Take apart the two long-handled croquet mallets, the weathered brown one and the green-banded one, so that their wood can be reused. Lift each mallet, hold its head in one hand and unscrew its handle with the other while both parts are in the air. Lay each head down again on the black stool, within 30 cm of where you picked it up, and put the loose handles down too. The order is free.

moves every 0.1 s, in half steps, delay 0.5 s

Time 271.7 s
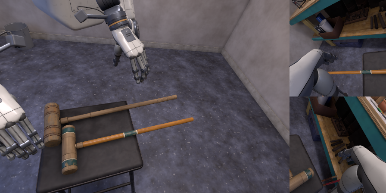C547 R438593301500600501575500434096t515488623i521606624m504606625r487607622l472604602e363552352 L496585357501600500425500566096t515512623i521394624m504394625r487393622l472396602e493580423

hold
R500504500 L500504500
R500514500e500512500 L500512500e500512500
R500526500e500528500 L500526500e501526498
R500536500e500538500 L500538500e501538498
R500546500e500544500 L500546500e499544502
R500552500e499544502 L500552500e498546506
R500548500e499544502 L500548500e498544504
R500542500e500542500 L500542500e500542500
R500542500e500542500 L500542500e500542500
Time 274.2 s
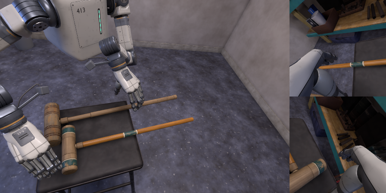C547 R438632301500600501575501434096t515488623i521606624m504606625r487607622l472604602e363589352 L496624357501600500425500566096t515512623i521394624m504394625r487393622l472396602e493617424

hold
R500488500 Lt500492501i500507501m500508500r500508500l500506503
R500476500503500499500 Lt500489501i500512501m500512500r500512500l500509505
R504462500506498496500 Lt500487501i500514501m500512500r500512500
R509452499512498492500 Lt500488500i500512500m500512500r500512500l501506503
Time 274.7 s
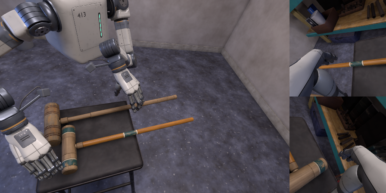C547 R438633301500600501575501434096t515488623i521606624m504606625r487607622l472604602e363592352 L496625357501600500425500566096t515512623i521394624m504394625r487393622l472396602e493620423

R514450497519498486500 Lt500488500i500511500m500512500r500512500l501509503
R516456498525496482500 L498500499t500488500i500511500m500512500r500512500l501510502
R520458498529494482500 L492502499500502500500t500495500i500501500m500501500r500506500l500508501
R520460498529494482500 L483506499499506502500t500486499i500506500m500503500r500505500l500506500e506498501
R520462498530494480500 L464510498500510504500t500499500i500502500e516496503
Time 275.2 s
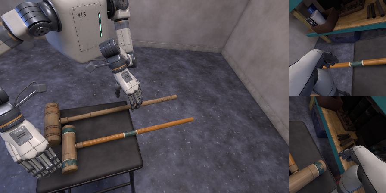C547 R439627301502600504576501435096t515488623i521606624m504606625r487607622l472604602e364591350 L496625357501600500425500566077t515500624i521408626m504406625r488406622l472404607e493620423

R520462498531496478500 L449514498500514504500t501488499i500509499m500506499r500502500e520494500
R520462498530496480500 L436520497499518506500t500504500i500501500m500503500e518494499
R522464499530494480500 L430522496499520508500t500503500i500499500e514494497
R522462499530494480500 L425522497499522508500e512490492
R522464499530496480500 L425522497499522506500e512488488
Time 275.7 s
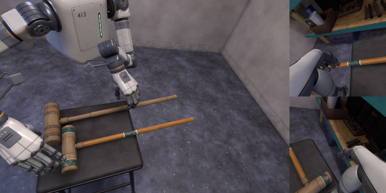C547 R445615301517594528579505439096t515488623i521606624m504606625r487607622l472604602e367586343 L493626357500600500426500568050t515483624i521419626m504417625r488419622l473417609e494620423

R522464500530496480500 L427522497501520507500e511486485
R520464498528496479500e518472479 L427522497501520509500e510484482
R520464498528496481500e523494482 L430522496499520508500e509482480
R520468500528496481500e529518482 L432520497499520508500e505482478
R522468500530494480500 L432520497499520506500e502480475
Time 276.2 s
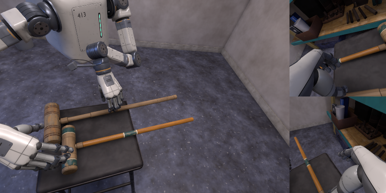C547 R451604302531578555583507444096t515488623i521606624m504606625r487607622l472604602e371579336 L475632356494600500440497580049t515485624i521421625m504420625r488420622l473418609e498618422

R522466500530494480500 L432522497499520506500e494484478
R524464499530494480500 L438526498499516506500e484496487
R523464501529494482500 L448528500499512506500
R523466501529496482500 L465528500e477516508
R523466501530496480500 L478528501e480518511
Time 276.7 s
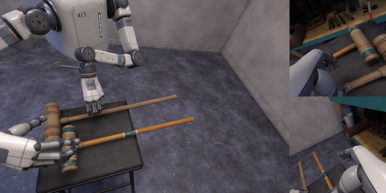C547 R457593302540554574586506450096t515488623i521606624m504606625r487607622l472604602e376576331 L455638355488599501456493590049t515485624i521421625m504420625r488420622l473418609e500613417

R522468500529496482500 L487522501500502500500
R522470500527496483500 L493512501
R517476501521496485500 L497506501
R511484500515498491500
R504492500507500494500
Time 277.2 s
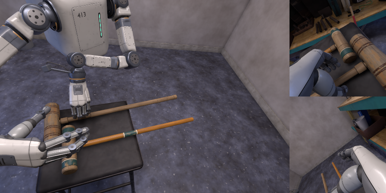C547 R463583303543523587589503455096t515488623i521606624m504606625r487607622l472604602e387584328 L441645354484599503467492594049t515485624i521421625m504420625r488420622l473418609e496613414

R502496501
R502500501500500500500
hold
hold
L501504498500498500500
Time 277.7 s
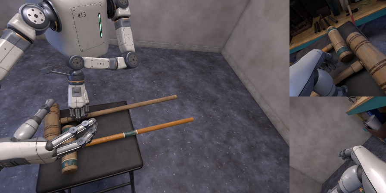C547 R467575303542501591591500458096t515488623i521606624m504606625r487607622l472604602e394589327 L440647355484599503468492594049t515485624i521421625m504420625r488420622l473418609e494615415

L500512496
L500522496500498500500
L500528496500498500500
L502530496500498500500
L501528498e492512514
L500522500e488516517
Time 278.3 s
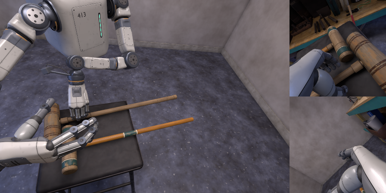C547 R468575303542500591591500458096t515488623i521606624m504606625r487607622l472604602e394589327 L440648354484599503467492594049t515485624i521421625m504420625r488420622l473418609e494615415

L500514500e489514515
L500508500
hold
hold
Lt500497500i500504500m500504500r500504500l500504500
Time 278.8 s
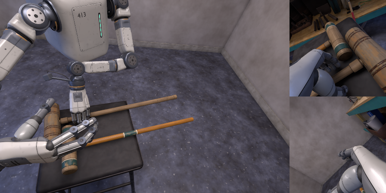C547 R468575303542500591591500458096t515488623i521606624m504606625r487607622l472604602e394589327 L440655353484599503466492594049t515485624i521421625m504420625r488420622l473418609e493617417

Lt500495500i500505500m500505500r500505500l500505500
Li500505500m500505500r500505500l500505500
Lt500496500i500505500m500505500r500505500l500505500
Lt500496500i500505500m500505500r500505500l500505500
Li500505500m500505500r500505500l500505500
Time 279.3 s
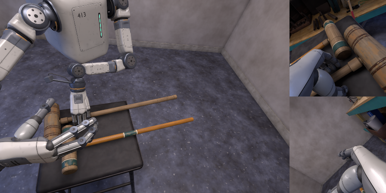C547 R468575303542500591591500458096t515488623i521606624m504606625r487607622l472604602e394589327 L440657353484599503466492594049t515485624i521421625m504421625r488420622l473418609e491618419

Lt500496500i500505500m500505500r500505500l500505500
Lt500496500i500501500m500505500r500505500l500505500
Lt500496500m500501500r500505500l500505500
Lt500496500m500499500r500505500l500505500
Lt500496500r500500499l500505500
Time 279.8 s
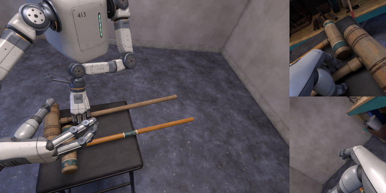C547 R468575303542500591591500458096t515488623i521606624m504606625r487607622l472604602e394589327 L440657354484599503466492594035t515479624i521429626m504429625r488429622l473426609e491618419

Lt500496500r500499499l500505500
Lt499496500l500505500
Lt500492498i500505499m500503499l500499500
Lt501481494i500511497m500506498r500502500
Lt503471488i499516495m500509497r500503499
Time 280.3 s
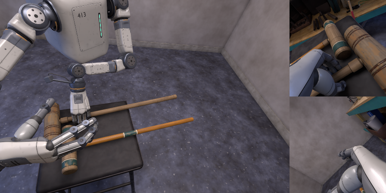C547 R468575303542500591591500458096t515488623i521606624m504606625r487607622l472604602e394589327 L440657353484599503466492594027t516474624i521430626m504431626r487434622l472434609e491618419

Ll500501500
Lt503472488i499516495m500508497r500504499l500503499
Lt503473489r501503499
hold
hold
hold
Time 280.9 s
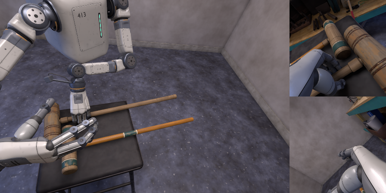C547 R468575303542500591591500458096t515488623i521606624m504606625r487607622l472604602e394589327 L440657354484599503466492594021t515469624i521433625m504433625r487433621l472435609e491618419

E501499
E512486
E533459
E556431
E568417
E561426
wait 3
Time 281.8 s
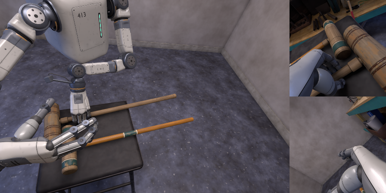C547 R468575303542500591591500458096t515488623i521606624m504606625r487607622l472604602e394589327 L440657354484599503466492594021t515469624i520433625m504433625r488434621l472436609e491618419

hold
hold
hold
hold
L500494500
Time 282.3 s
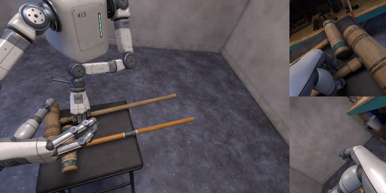C547 R468575303542500591591500458096t515488623i521606624m504606625r487607622l472604602e394589327 L440657353484599503466492594021t515469624i520433625m504433625r488434621l472436609e491618419

L499488499e505490488
L498474496e506486481
L498460493e508478473
L498444490e513464461
L499430489t501473489i500517495m501508497r499502500l500501500e512460460
L511426488496500499500e512468471
L525430490493498496500e517476481
L545436494488498492500r500503499e536474489
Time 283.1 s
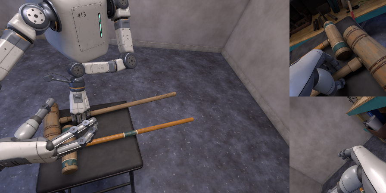C547 R468575303542500591591500458096t515488623i521606624m504606625r487607622l472604602e394589327 L440655353484599503466492594021t516469624i520433625m504433625r488434621l472437609e492617417

L559440499484498491500e558464495
L572446503482498490500e575452503
L580450504481496488500e579450511
L584452505479496487500e572460524
L584452505477496487500e564470536
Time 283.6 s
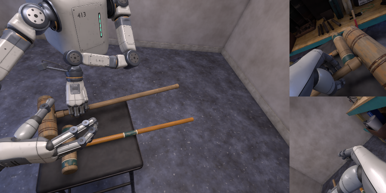C547 R468575303542500591591500458096t515488623i521606624m504606625r487607622l472604602e394589327 L442638350485599500465495594020t516468624i521432625m504433625r487434621l472437609e496609409

L581452505477498487500t500473489e561474543
L584450505479498487500e557474548
L584450505479496487500e551484554
L582452504478496489500e546488560
L582452504477496487500e545482564
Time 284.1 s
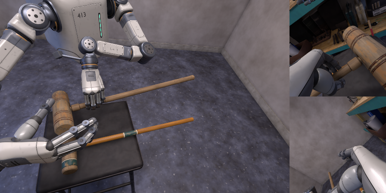C547 R468575303542500591591500458096t515488623i521606624m504606625r487607622l472604602e394589327 L462624350495598482463515592020t516469624i521432625m504433625r487434621l472437609e514598412

L582450504477496487500
L578452505478496486500
L568454504478498486500
L551454503475496486500
L534454501472496486500
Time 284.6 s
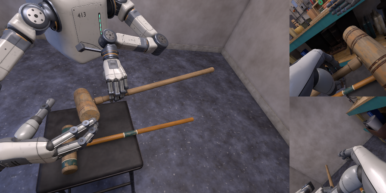C547 R468575303542500591591500458096t515488623i521606624m504606625r487607622l472604602e394589327 L485611351507592463464537585020t516469624i521433625m504434625r487434621l472437609e529593426

L513458498472496486500
L501458496472496483500e497508497
L493458496471496482500e494512492
L493458496468496482500e492512491
R500500506 L491460495469496483500t499473489r501503499
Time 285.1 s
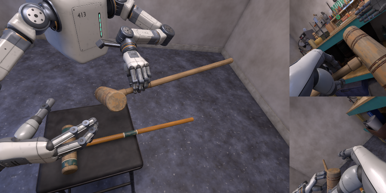C547 R468575303542500591591500458096t515488623i521606624m504606625r487607622l472604602e394589327 L505598351520580444468560574020t516469624i521433625m504434625r487434621l472437609e537588442

R503500511 L493458493469494483500
R508500518e498516509 L491456495469494483500
R511498526 L493458496469496483500
R516500536 L494460495469496483500
R518500540 L493460493469496483500
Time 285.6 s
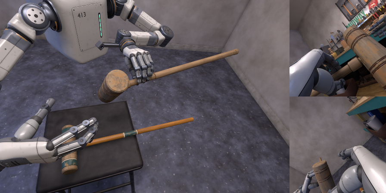C547 R468575303542500591591500458096t515488623i521606624m504606625r487607622l472604602e394589327 L506587350533558426477581553020t515469624i521433625m504434625r487434621l472437609e536591443

R518500537 L491464495472496483500
R515500532 L493468496478498486500e496498486
R508500524 L496476499484498491500e499496489
R504500514 L499484499488498495500e499498492
R502498507 L499492499
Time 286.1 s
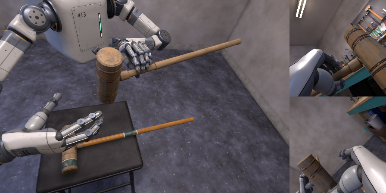C547 R470575309541500591591500459096t515488623i521606624m504606625r487607622l472604602e392592329 L504575348543530415488595528021t514470624i521434625m504434624r488435621l472437609e533595439

L500496500499500499500t501471488i500514495m500506498
R500500500
hold
hold
hold
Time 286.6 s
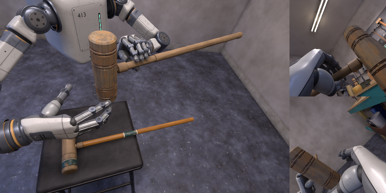C547 R474575316542500591591500458096t515488623i521606624m504606625r487607622l472604602e389594331 L503568346548509412498600509021t514470624i521434625m504434624r488435621l472437609e532596435

R500500503
R505500515
R509502532501498499500
R514504550501496499500
R518504561
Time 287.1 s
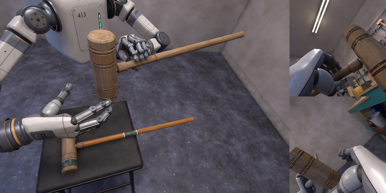C547 R474575317542500591591500458096t515488623i521606624m504606625r487607622l472604602e389594331 L503567346548508412499600509021t514470624i521435625m504435624r488435621l472437609e532596435

R521502561500498500500 Lt502471488i500513496
R522502557e488504511
R521500551e491502508
R520500550e492502506
R516500539
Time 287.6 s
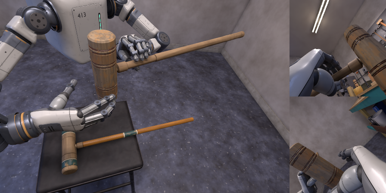C547 R476576323540499592592500460096t515488623i521606624m504606625r487607622l472604602e387596333 L503567346548508412499600509021t514470624i521435625m504435624r488435621l472437609e532596435

R510500528
R505498515 L500496500
hold
hold
hold
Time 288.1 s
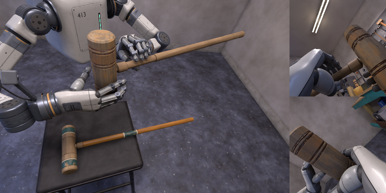C547 R481576338539499592592500461096t515488623i521606624m504606625r487607622l472604602e384598336 L503567346548508412499600509021t515470624i522435625m504435624r488435621l472437609e532596435

Rt500505501m500495500r500495500l500497502 Lt503471489i499513496
hold
Rm500495500r500495500l500497502
Rt500506500m500495500r500495500l500496502
Rt500506500m500495500r500495500
Rt500506500m500495500r500495500l500501500
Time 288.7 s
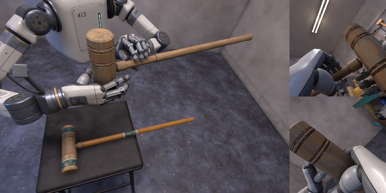C547 R483576342539499592592500461096t515488623i521606624m504606625r487607622l472604602e384598336 L503567346547508412499600509021t514470624i522435625m504434625r488434621l472437609e532595435

Rt500506500m500495500r500495500
Rt500506500m500495500r500495500
Rt500507500m500495500r500495500
Rt500507500m500495500r500495500
Rt500506500m500495500r500495500
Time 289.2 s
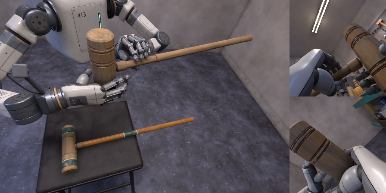C547 R483576342539499592592500461090t515497624i521606624m504598625r488598622l472599605e384598336 L503567346547508412499600509021t515470624i522435625m504434625r488434621l472438609e532595435

Rt500506500m500495500r500495500
Rt500505500m500495500r500495500
Rt500504500m500495500r500495500 Lt504471488
Rt500503500m500495500r500495500
Rt500503500m500495500r500495500
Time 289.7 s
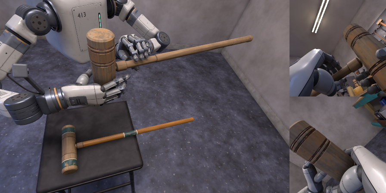C547 R483576342539499592592500461077t515506624i521606624m504591625r488591622l472600605e384598336 L503567346547508412499600509021t515470624i522435625m504434625r488434621l472438609e532595435

Rm500495500r500495500
Rt500502500m500495500r500495500
Rt500502500m500495500r500495500
Rt500497500m500495500r500495500
Rm500495500r500495500
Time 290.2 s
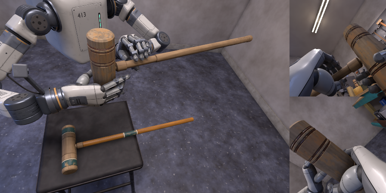C547 R483576342539499592592500461066t515513624i521606624m504583625r488583622l472600605e384598336 L503567346547508412499600509020t515470624i522435625m504434625r488434621l472438609e532595435

Rm500495500r500495500
Rm500495500r500495500
Rt500499500m500495500r500495500
Rm500495500r499500500
Rm500495500r500501500
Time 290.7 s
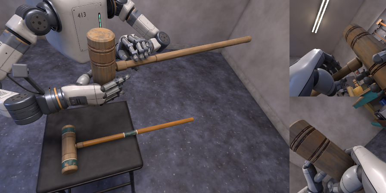C547 R483576342539499592592500461060t515516624i521606624m504575625r488575622l472600605e384598336 L503567346547508412499600509020t515470624i522435625m504434625r488434621l472438609e532595435

Rm500495500r500502500
Rm500495500
Rm499500500r500504500l500499500
Rt500508500i500496502m500499499r500509500
Rt501519498i500490503m500496498l500498501
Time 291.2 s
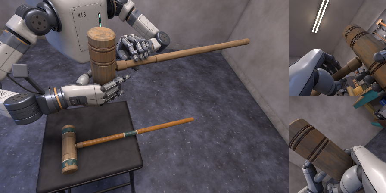C547 R483576342539499592592500461060t515512624i521606624m504567625r488569622l472600605e384598336 L503567346547508412499600509020t516470624i522434625m504435625r488435621l472438609e532595435

Rt502530494i499483504m501491497r500504500l500497501
Rt502528492i499483503m500490497r500496499
Ri500485502m500489497l500497501
Ri500489501l499496502
Ri500493501m501490497r500497500 Lt501472489i499515495r500503499
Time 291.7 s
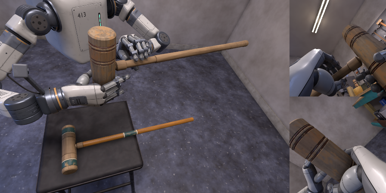C547 R483576342539499592592500461056t515513624i521605625m504563625r488574622l473597606e384598336 L503567346547508412499600509020t516470624i522434625m504435625r488435621l472438609e532596435

R503502500t499520494i500496500m501490496r500497500l500497501
hold
R501500499
Rt499520495i501497501r500502501l500497501
R503500500
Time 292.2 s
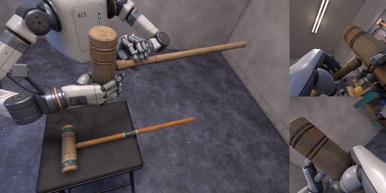C547 R483576342539499592592500461033t517527622i520590628m504559625r488574621l473592608e384598336 L503567346547509412499600509020t517470624i522434625m504435625r488435621l472438609e532596435

R503500500
R503500500
R503500500l500499500
R504500498
hold
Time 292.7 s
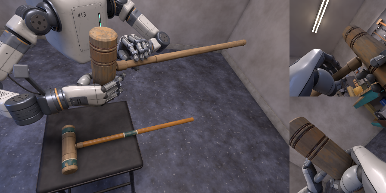C547 R483576342539499592592499461033t516527622i521590628m504559625r488573621l473590609e385598336 L503567346548508412499600509020t516470624i521434625m504435625r488435621l472438609e532595435

R503498500
R503498500t501520495m500491497l500498501
hold
hold
Rt501520495l500499500
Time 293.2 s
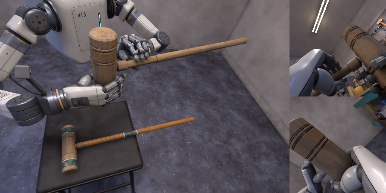C547 R484576341539499592592499461034t515526622i521591628m504559624r488574622l473590609e385598336 L503567346548508413499600509020t515470624i521434625m504435625r488435621l472438609e532595435

hold
hold
R503500500
Rl500498501
hold
R503498500503500497500
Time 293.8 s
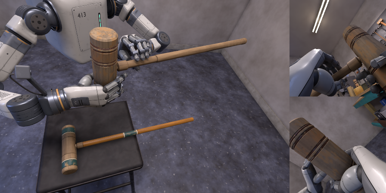C547 R484576341539499592592499461034t515526622i521590628m504559625r488574622l473591609e386598335 L504567346548508413499600509020t515470624i521434625m504435625r488435621l472438609e532595435

R503498500508500491500t502520495i500497500l500499500
R504496501510502485500
R506494502512502484500 L494500500
R507494504510500482500
R506494505509500487500
R504496504505502491500
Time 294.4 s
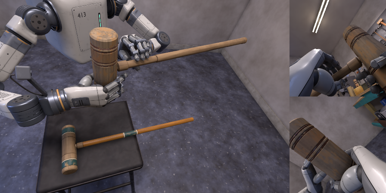C547 R484576341539498592592499461034t515526622i521590628m504559625r488574622l472591609e386599336 L504567346548508413499600509020t515470624i521434625m504434625r488435621l472438609e532595435

Rt500519496m501494498l500498501
hold
hold
Rt500519496l501500500 L493504499t502485496i499507498m501504499r500502500
Lt500501500i500501500m500501500r500501500
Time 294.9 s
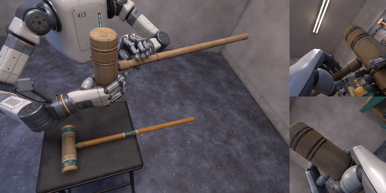C547 R485575342538485591591491461033t516526622i521590627m504558624r488574622l473591608e390607340 L504567346548508413499600508020t514470624i521434625m504434625r487434621l472437609e532595436

Lt500502500i500498500m500498500r500498500l500498500
Rl500502499 Lt501503500i501496500m500495500r500495500l500495500
Lt501509499i500488500m500489500r500489500l500488501
Lt502513499m500489500r500489500l499485501
Lt502512499i500492500m500492500r500492500l500487500
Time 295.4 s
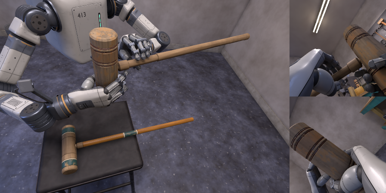C547 R485575342538484591591489460033t516526623i521590627m504558624r488574622l472591608e390607341 L504567346548508413499600508021t514470624i521434625m504434625r487434621l472437609e532595436

Rt497518496 Lt502507500r500496501l500492500
Lt500500501l501496500
Lr500499500
hold
Lt500498500
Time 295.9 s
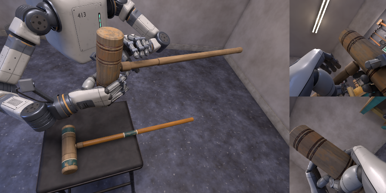C547 R486575342538484591591490460033t517527623i519591627m504558625r488574622l473593608e390607340 L503567346548508412499600508043t514482624i521424625m504425625r487425621l472426610e532596435

L496500504
L494500510
Rt496518495i504496501 L493500520499502499500
L492500530495504493500
L495500533492506485500
